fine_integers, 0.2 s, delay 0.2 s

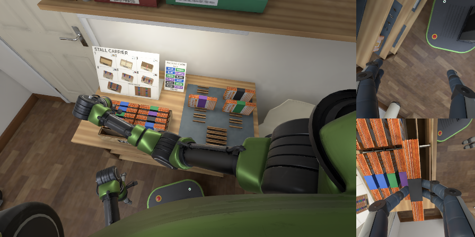R 541 215 193, 2 7 -100, -90 43 1, 20, tips 0 -19 145, 12 18 147, -12 18 146. L 224 237 -14, 17 2 -99, -98 -10 -17, 126, tips 0 75 145, 12 -74 147, -12 -74 147. Base. Head -15 62. Camera 94 -15 904, 45 -12 -88, -26 -97 0
54126,21475,19273,-16455,26088,735,1994,0,-1881,14542,1152,1808,14655,-1152,1839,14649,22358,23691,-1410,-22309,20172,-1746,12610,0,7518,14543,1152,-7408,14654,-1151,-7408,14653,0,0,0,-2631,10852

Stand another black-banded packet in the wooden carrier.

54048,21663,16657,-16607,26319,200,498,0,-834,14211,1151,860,14307,-1152,1004,14391,22366,23695,-1413,-22302,20166,-1742,12610,0,7519,14542,1152,-7410,14652,-1151,-7410,14652,0,-4,1,-2629,10851
